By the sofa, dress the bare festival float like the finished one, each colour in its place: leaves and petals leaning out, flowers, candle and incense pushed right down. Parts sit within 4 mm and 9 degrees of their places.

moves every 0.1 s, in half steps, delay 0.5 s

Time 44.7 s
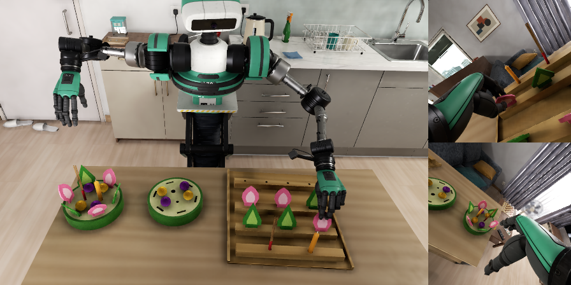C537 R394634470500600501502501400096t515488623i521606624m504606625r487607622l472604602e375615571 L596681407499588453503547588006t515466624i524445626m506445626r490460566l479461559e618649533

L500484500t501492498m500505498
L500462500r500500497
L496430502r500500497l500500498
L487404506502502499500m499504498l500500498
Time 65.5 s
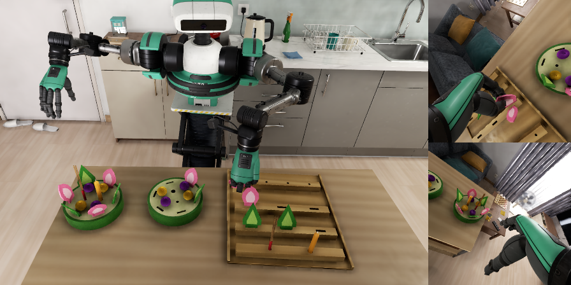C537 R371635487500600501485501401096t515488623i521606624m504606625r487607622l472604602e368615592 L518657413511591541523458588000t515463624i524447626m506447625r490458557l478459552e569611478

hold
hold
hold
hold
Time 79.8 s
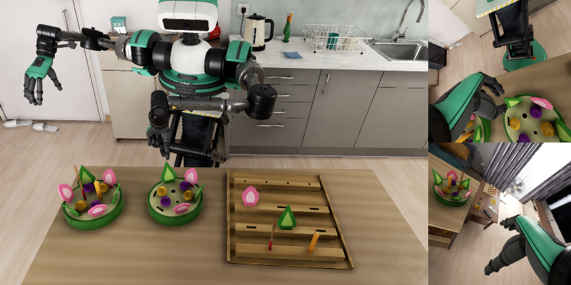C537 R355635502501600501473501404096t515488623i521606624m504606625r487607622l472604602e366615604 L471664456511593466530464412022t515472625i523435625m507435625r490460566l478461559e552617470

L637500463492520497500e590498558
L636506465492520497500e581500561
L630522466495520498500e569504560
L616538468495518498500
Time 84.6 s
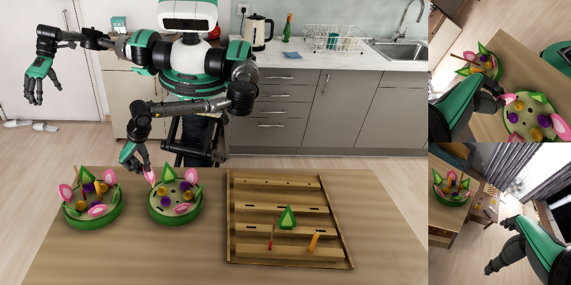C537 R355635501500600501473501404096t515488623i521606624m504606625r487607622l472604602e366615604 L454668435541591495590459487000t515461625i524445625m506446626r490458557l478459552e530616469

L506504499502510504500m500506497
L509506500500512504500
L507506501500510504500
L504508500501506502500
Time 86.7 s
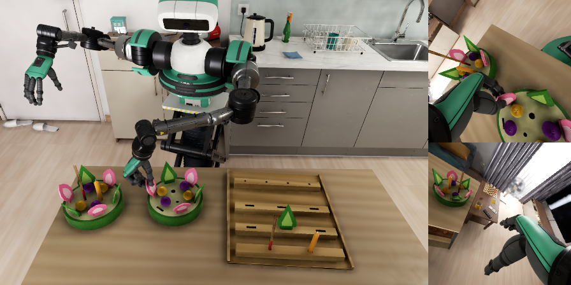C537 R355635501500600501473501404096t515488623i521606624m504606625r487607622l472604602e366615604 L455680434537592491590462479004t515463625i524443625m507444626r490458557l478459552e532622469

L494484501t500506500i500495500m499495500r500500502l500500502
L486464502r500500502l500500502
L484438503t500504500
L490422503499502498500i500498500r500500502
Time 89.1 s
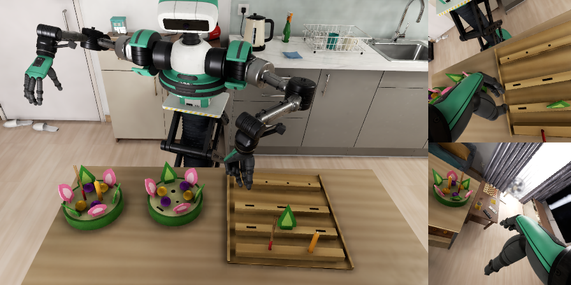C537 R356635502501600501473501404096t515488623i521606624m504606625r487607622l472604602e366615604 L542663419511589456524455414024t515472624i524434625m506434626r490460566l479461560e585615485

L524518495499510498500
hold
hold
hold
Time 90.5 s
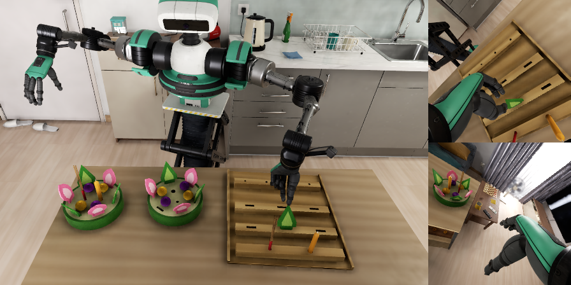C537 R356634502500600501473501404096t515488623i521606624m504606625r487607622l472604602e366616604 L568674413498588452497452412016t515469624i524438625m506439625r490460566l479461560e590619490

Lt499496500i500506500m500505500
L500500500t500499500i500502500m500501500
L500498500t501495498i499502498m500502498r500500499l500500499
L500484500t501492497i498503498m500502498r500500497l500500497e500488500
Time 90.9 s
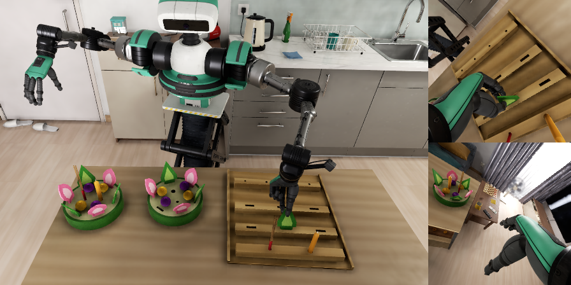C537 R356635501500600501473501404096t515488623i521606624m504606625r487607622l472604602e366616604 L568681409498588453497452412007t516465624i524443626m506444625r490460566l479461560e587621488

L500464500i499502498
L500430500t501491498i499505499m500505499r500500497
L496406502500498500500t501492498r500500497l501500498
L483396502500490500500i499506498m500505498l501499498
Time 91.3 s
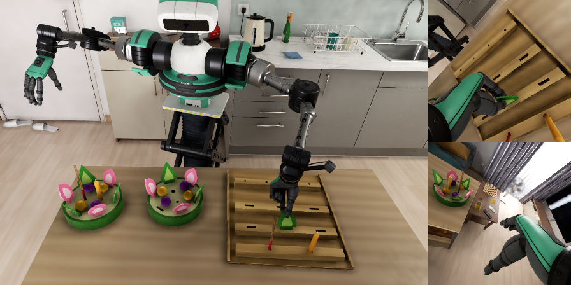C537 R356634502500600501473501404096t515488623i521606624m504606625r487607622l472604602e366616604 L568681409498588452497452412002t515464625i524448626m506447626r490460566l479461560e587621488

L461406503502476499500r500500497l500499498
L426434503502452499500l500500498
L394462502503430501500e456484468
L373486504503416501500r499499498l500499498e446488462
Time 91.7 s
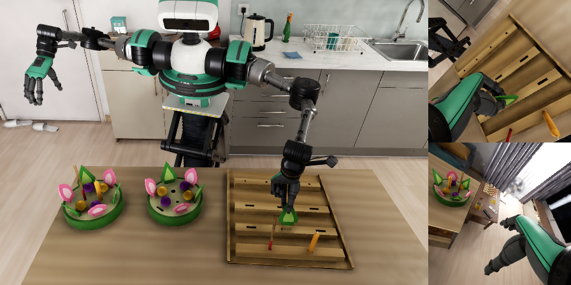C537 R356635502500600501473501404096t515488623i521606624m504606625r487607622l472604602e366615604 L568671409498588452498452412000t515462624i524447626m506447626r490460563l479461557e588617488

L361494503503408501500e441494464
L358502504502404504500e438500463
L359500502500404504500e435500467
L360500501500404504500r500498499l500500499e433498472
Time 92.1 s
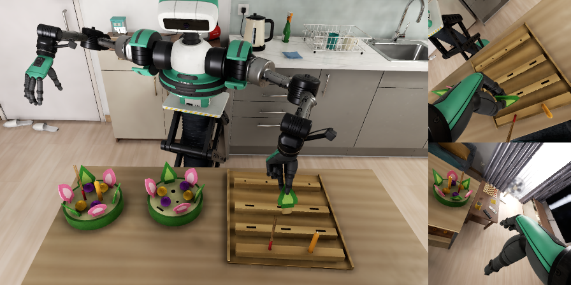C537 R356634502500600501473501404096t515488623i521606624m504606625r487607622l472604602e366615604 L557654409510588454519453414000t515463624i524448626m507448626r491460560l479460554e581613483

L360500501501404506500e431496476
L360502501500404504500e429494481
L362502500500404504500
L364500499498404505500
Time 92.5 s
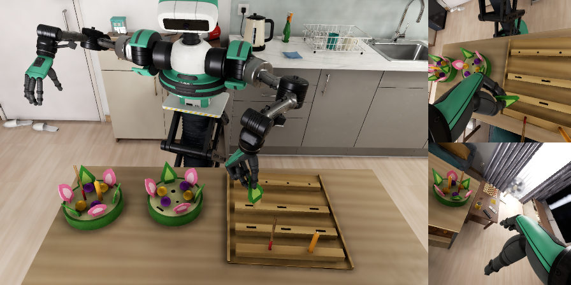C537 R355635501500600501473501404096t515488623i521606624m504606625r487607622l472604602e366616604 L530653410536589471569454443000t515463624i524448626m507448626r490459558l478459553e568612475

L367502500497406504500
L374512501497412504500
L387528501495420504500e424500499
L418558500496440502500e446512504
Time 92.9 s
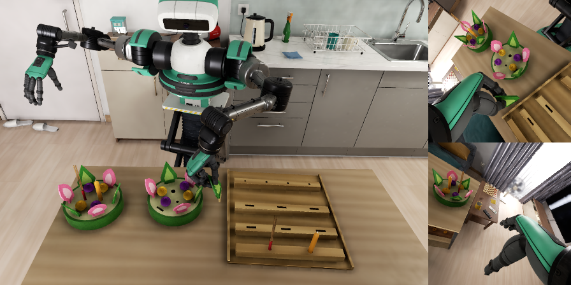C537 R356635502500600501473501404096t515488623i521606624m504606625r487607622l472604602e366615604 L501653411544590501590456500000t515463624i524448626m507448626r490458557l478459552e552610470

L451578499496462502500
L478574500498480501500
L495550498
L502524499
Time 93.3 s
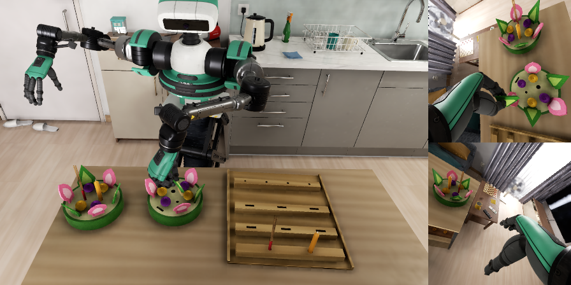C537 R355634502500600501473501404096t515488623i521606624m504606625r487607622l472604602e366615604 L473655412533591526572458555000t515463624i524448626m507448626r490458557l478459552e534610469

L503508501
L500500500
hold
hold
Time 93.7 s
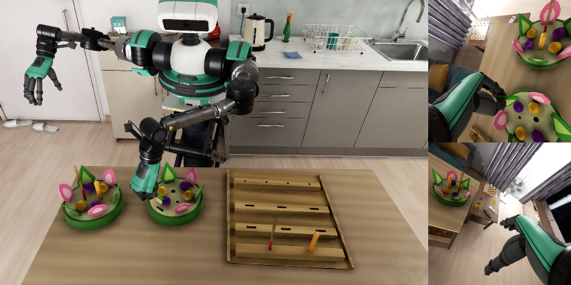C537 R355635501500600501473501404096t515488623i521606624m504606625r487607622l472604602e366616604 L463669413525591533556459572000t515463624i524448626m507448626r490458557l478459552e529615469

L501502502496502502500
L504504503494502501500
L504506505491502500500t502492498i499504499m499505498
L504506503491502500500
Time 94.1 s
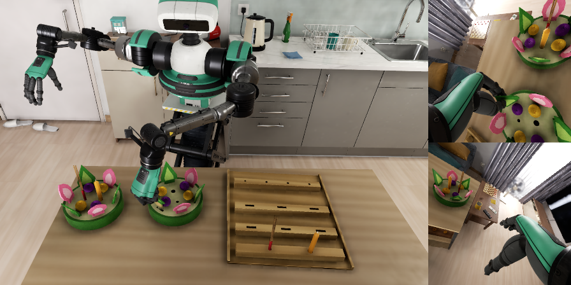C537 R355634502500600501473501404096t515488623i521606624m504606625r487607622l472604602e366616604 L463671413525591532556459572000t515463624i524448626m507448626r490458557l478459552e530616469

L501506502
L502508499
L500512500
L500514500
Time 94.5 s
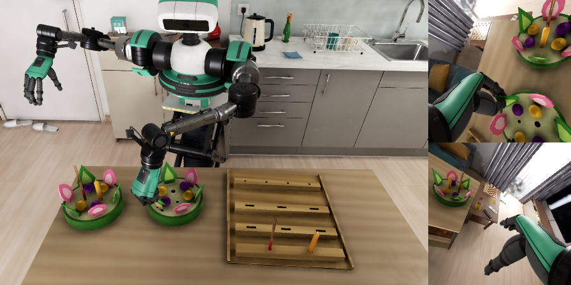C537 R356634502500600501473501404096t515488623i521606624m504606625r487607622l472604602e366616604 L464672413525593528557462573000t516463624i524448626m507448626r490458557l478459552e533616469

L501512502
hold
hold
hold
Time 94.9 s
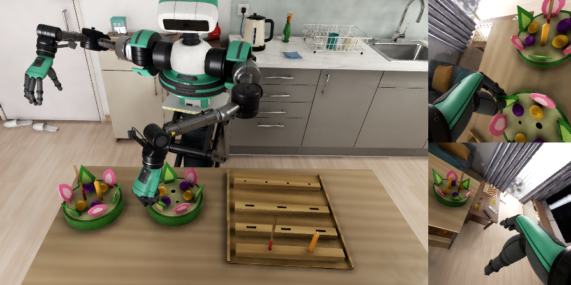C537 R355634502500600501473501404096t515488623i521606624m504606625r487607622l472604602e366616604 L464673413525593526557464574000t516463625i524448626m506448626r490458557l478459552e534616469

L500494500
L500488500t499491497m500503498
L500484500
L500484500
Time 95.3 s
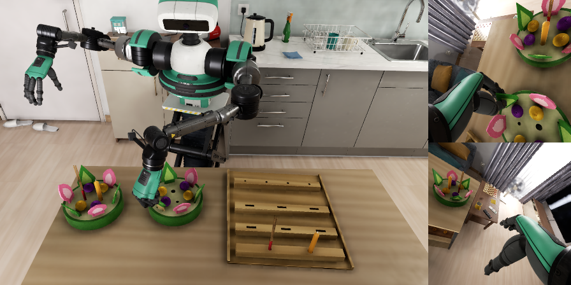C537 R356635502500600501473501404096t515488623i521606624m504606625r487607622l472604602e366616604 L464675413525593526557464574000t517463625i524448626m506449626r490458557l478459552e534617469

hold
hold
hold
L504500500501500506500
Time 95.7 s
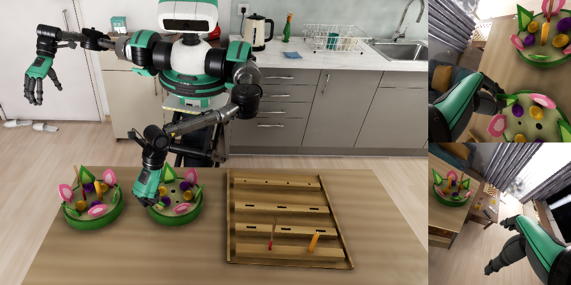C537 R356635501500600501473501404096t515488623i521606624m504606625r487607622l472604602e366616604 L464673413525593526557464574000t517463625i524448626m506448625r490458557l478459552e534616469

L507502501504500513500
L508504503506500517500
L505504502503500516500
L503502501503498510500
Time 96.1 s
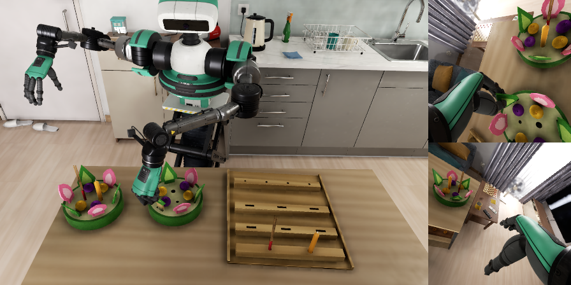C537 R356635502500600501473501404096t515488623i521606624m504606625r487607622l472604602e366616604 L464672413525593526557464574000t517463625i524448626m506448625r490458557l478459552e534616469

hold
L500504500
L500506500
L502510499
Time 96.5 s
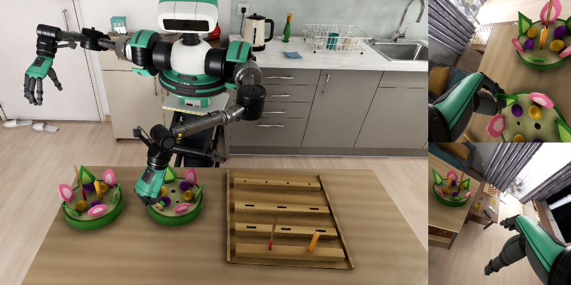C537 R356634501500600501473501404096t515488623i521606624m504606625r487607622l472604602e366616604 L465673413516595528561468573000t517463625i524448626m506448625r490458557l478459552e540618468

L502512499
L501510502t498492497
hold
L500500500
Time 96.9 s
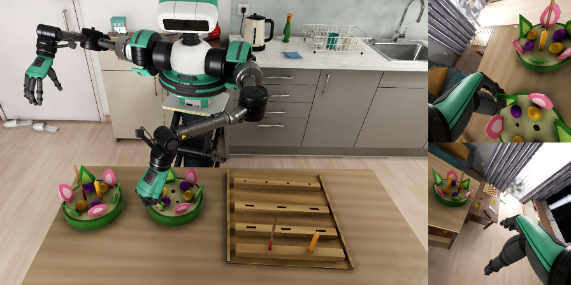C537 R355635502500600501473501404096t515488623i521606624m504606625r487607622l472604602e366616604 L465674413514595529561468573000t517463625i524448626m506448625r490458557l478459552e540619468

hold
L500500500t499494498i499503499m500503499
L500508500498500501500t500498500i500501500m500501500e503496501
L502518499t500501500i500499500m500499500
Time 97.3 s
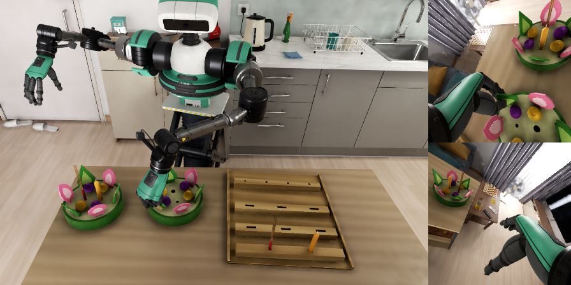C537 R356635501500600501473501404096t515488623i521606624m504606625r487607622l472604602e366616604 L465676414514595529561468573000t516463624i524448626m506448625r490458557l478459552e540620469

L502522499498498501500t500501500i500499500m500499500
L503522501t500502500i500495501m500498500
L500512500500498500500t500502500i500497500m500497500
L500504500t500505499i501490500m500492499r500501501l500500501
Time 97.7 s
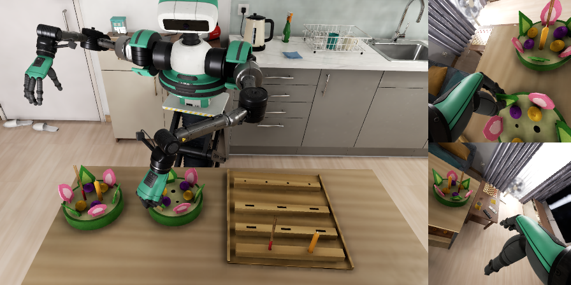C537 R356634501500600501473501404096t515488623i521606624m504606625r487607622l472604602e366615604 L465676413514595529561469573001t516463624i524448626m507448626r490458557l478459552e540620469

Lt500504500i500491500r500502503
Lt499502500i500492499m500495500r500503504l501502505
L500496500t499499500r500501506
L496484495t499504500i500494500m500494501l500500503
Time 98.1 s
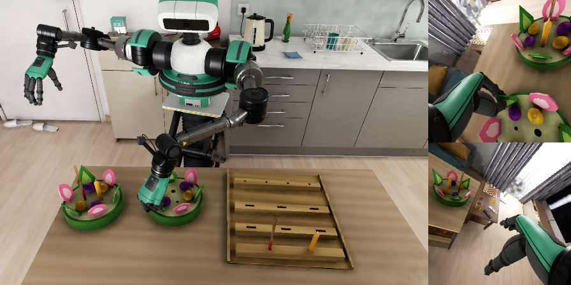C537 R356635501500600501473501404096t515488623i521606624m504606625r487607622l472604602e366615604 L465680413513595529560469574005t516466625i524447626m507446626r490458557l478459552e541621469

L490464489t500506500i500492500m500492500r500499503l500500503
L489432486r500500502
L490404485r500500502l501501503
L509388487498496501500
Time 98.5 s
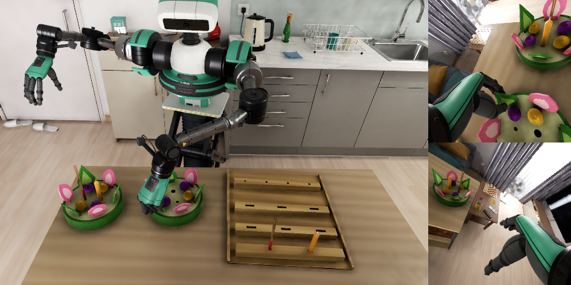C537 R356634502500600501473501404096t515488623i521606624m504606625r487607622l472604602e366615604 L465680413513595529560469574015t515469625i524439626m507439625r490460561l479461556e541621469

L532390489498490501500e522446505
L572410483495482503500
L602436477493476503500
L628468471492470502500
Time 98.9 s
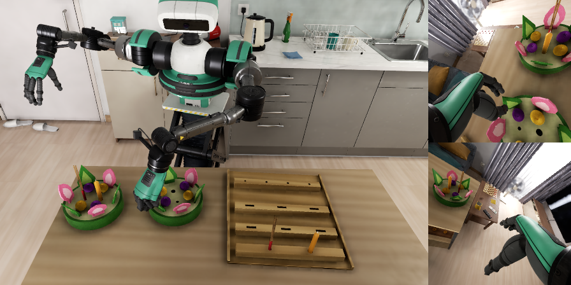C537 R355635501500600501473501404096t515488623i521606624m504606625r487607622l472604602e366615604 L463667410513595529560469574029t515475625i524432626m507431625r490460565l478461559e537616469

L636488470492468502500
L638498469490466503500e598500528
L638500469489466501500e589500533
L638500469491466500500e576502534
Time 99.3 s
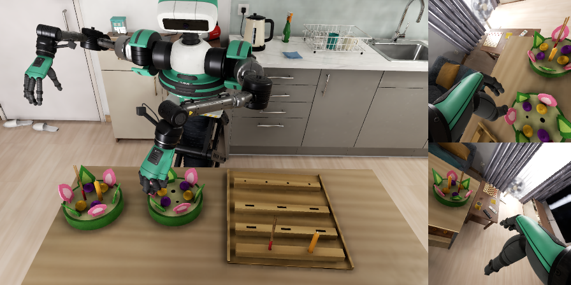C537 R355635502501600501473501404096t515488623i521606624m504606625r487607622l472604602e366615604 L476649407508596526551473582029t515475625i524431626m507431625r490460566l479461560e547608470

L638500469491466500500e568506536
L638498469488466499500e562502537
L638500469490466498500
L638498469490466498500
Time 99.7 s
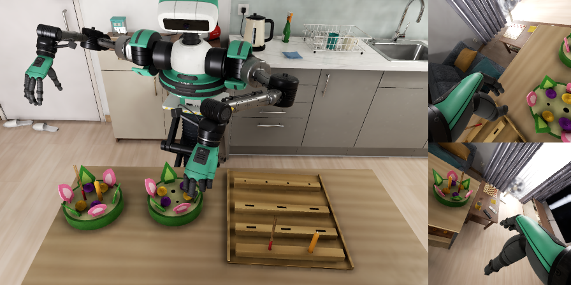C537 R356634501500600501473501404096t515488623i521606624m504606625r487607622l472604602e366615604 L505647400501598520530480593029t515475625i524431626m507431625r490460566l479461560e568608475

L636502470489466496500
L636518470489466496500
L634538469491466495500
L627566470491468495500e518516514
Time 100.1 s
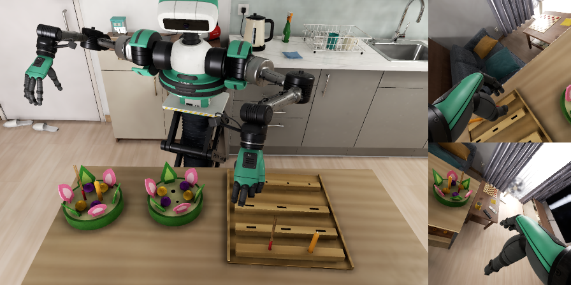C537 R356635502500600501473501404096t515488623i521606624m504606625r487607622l472604602e366615604 L534647393497599513505487599029t515475625i524431626m507431625r490460566l479461560e581609483

L613584472491472495500e511518510
L584576481493480495500
L552552488496488495500
L522526494
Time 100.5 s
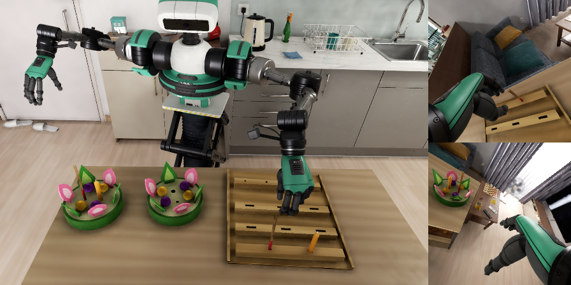C537 R356634502500600501473501404096t515488623i521606624m504606625r487607622l472604602e366615604 L562651387497600505480494598029t515475625i524431626m507431625r490460566l479461560e588612488

hold
hold
L498498501500498500500
hold
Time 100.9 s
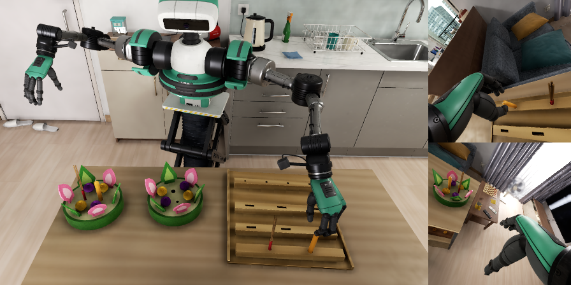C537 R356634501500600501473501404096t515488623i521606624m504606625r487607622l472604602e366615604 L581666382500600500466499594029t515475625i524431626m507431625r490460566l479461560e589616489

L500500500500500500500
L500504500t500496500i500504500m500503500
L500520504t500493500i500506500m500505500
L499538507i500506500m500505500
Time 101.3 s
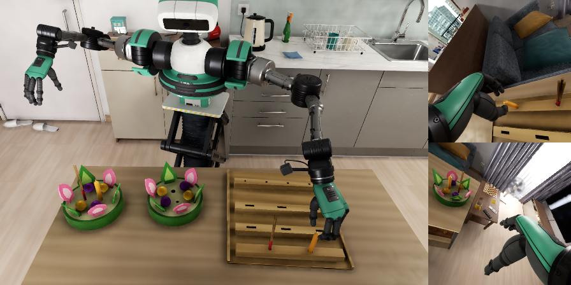C537 R355635502500600501473501404096t515488623i521606624m504606625r487607622l472604602e366615604 L582667382500600500464500593029t515475625i524431626m507431625r490460566l479461560e589616489

L501550506502500499500t500494500i500507500m500505500
L501546502t500495500i500506500m500505500
L500530500t500495500i500507500m500505500
Lt500495500i500507500m500505500
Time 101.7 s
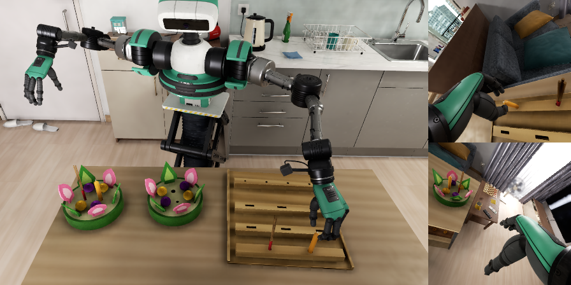C537 R355635502500600501473501404096t515488623i521606624m504606625r487607622l472604602e366615604 L582668382500600500464500593024t515472625i524434626m507433625r490460566l479461560e589616489

Lt500495500i500507500m500506500
Lt500498499i500502499m500501499
Lt500493497i499502498m499503498r500500499l500500499
Lt501489496i499502498m499504497r500500497l501500497
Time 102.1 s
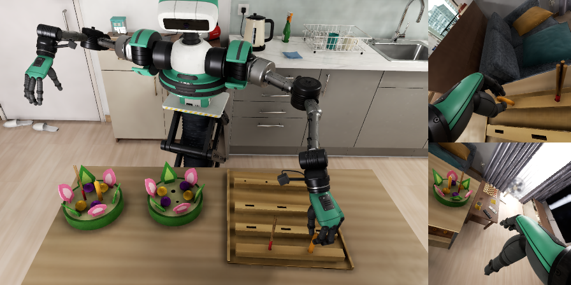C537 R356634501500600501473501404096t515488623i521606624m504606625r487607622l472604602e366615604 L582677383500600501465499593010t515466625i524442626m507439625r490460566l479461560e589619489

L500498500t500493497i499501499m499503498
L500482500t500494498i500502499m500504498r500500497l501500497
L500462500t500495499r500500497l500500497
L500430500
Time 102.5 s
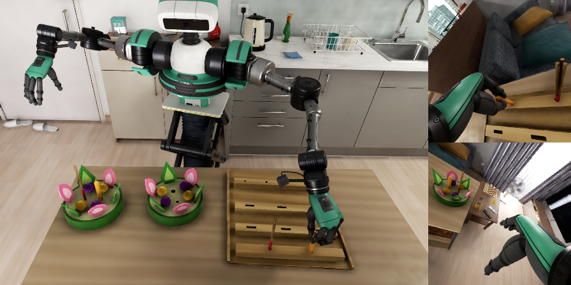C537 R356634502500600501473501404096t515488623i521606624m504606625r487607622l472604602e366615604 L582677383500600501465499593006t515465625i524446625m507441626r490460566l479461560e589619489

L497406504
L486392509500502500500i499501500r500499498l500499499e504466503
L470396517500504500500e504466505
L442420532500508500500
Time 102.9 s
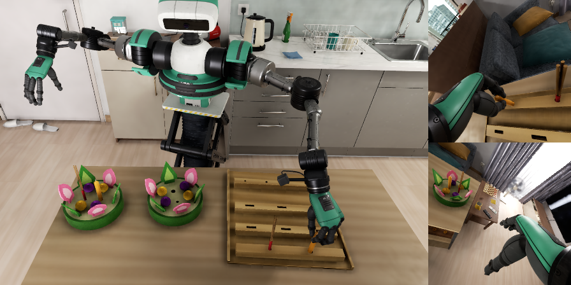C537 R356634501500600501473501404096t515488623i521606624m504606625r487607622l472604602e366615604 L582674383500600501464499593005t515463624i524446625m506440625r490460562l479461556e589618489

L415450545500512500500t500494498r500499499l500499499
L397476554500516500500t500493497i500502499m500505498r499499498
L388492558500516500500t500492497m500506498l500499498
L385500560502516499500i500503499r500499498
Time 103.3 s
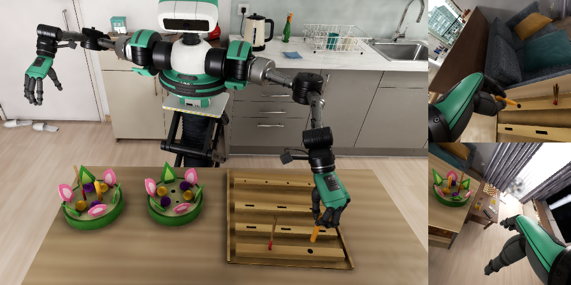C537 R356635502500600501473501404096t515488623i521606624m504606625r487607622l472604602e366616604 L579653385500600500466500594005t515463624i524446625m506440625r490459560l479460554e590612490

L383504561503516501500r500499498e496492497
L381504562501518502500l500499499
L381500562501518502500i499502500
L383504561503516501500
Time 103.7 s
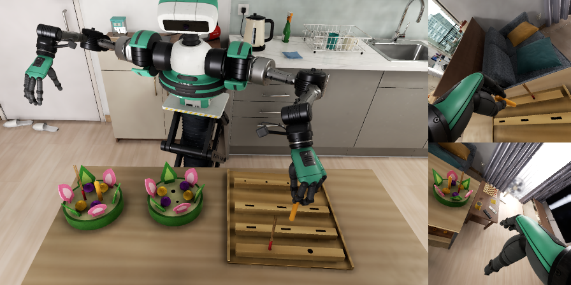C537 R356634502500600501473501404096t515488623i521606624m504606625r487607622l472604602e366616603 L559646395501600499475501597005t515463624i524446625m506440625r490458558l478459553e593611493

L385502560501516502500
L383500561500518500500e468490471
L383500561500518500500e459484466
L385500560501516502500e451482464
